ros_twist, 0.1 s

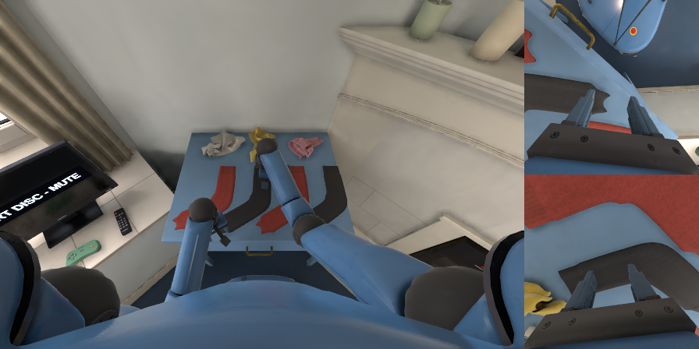R 568 -17 231, 0 0 -100, -99 14 0, 57. L 330 174 227, 1 0 -100, -52 85 0, 59. Base. Head 0 56. Camera 101 0 979, 56 0 -83, 0 -100 0

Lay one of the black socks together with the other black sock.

right_twist: {linear: {x: 0.023, y: 0.036, z: -0.002}, angular: {x: -0.06, y: -0.01, z: 0.26}}
right_gripper: {position: 0.054}
left_twist: {linear: {x: -0.021, y: -0.043, z: -0.001}, angular: {x: -0.02, y: 0.01, z: 0.03}}
left_gripper: {position: 0.054}
cmd_vel: {linear: {x: 0.000, y: 0.000}, angular: {z: 0.00}}
head: {pan: 0.00, tilt: 0.00}
